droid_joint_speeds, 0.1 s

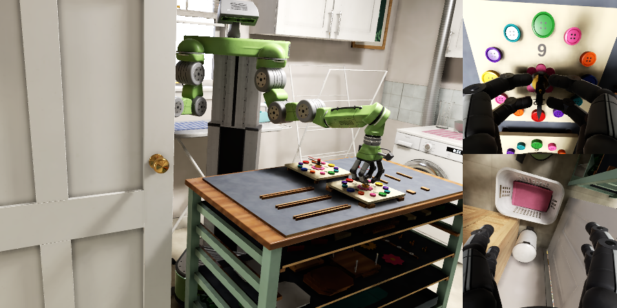R joints 20 -14 97 35 71 -161 -9, 477 -338 80, 0 0 -100, 49 87 0, 126, tips 18 -74 147, 18 74 147, -18 74 147, -18 -74 147. L joints 50 37 53 13 47 -129 133, 452 639 55, 0 0 -100, 72 -69 0, 19, tips 18 18 130, 18 -17 131, -18 -18 131, -18 18 131. Torso joints 686. Base. Camera 1899 460 522, -94 -22 -27, -24 97 6

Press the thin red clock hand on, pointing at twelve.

[0.00, 0.00, 0.00, 0.00, 0.00, 0.00, 0.00, 0.00, 0.000, 0.000, 0.000, 0.000, 0.000, 0.000, 0.000, 0.000, 0.000, 0.000, 0.000, 0.000, 0.00, 0.00, 0.00, 0.00, 0.00, 0.00, 0.00, 0.85, 0.000, 0.000, 0.000, 0.000, 0.000, 0.000, 0.000, 0.000, 0.000, 0.000, 0.000, 0.000, 0.000, 0.000, 0.000, 0.00]
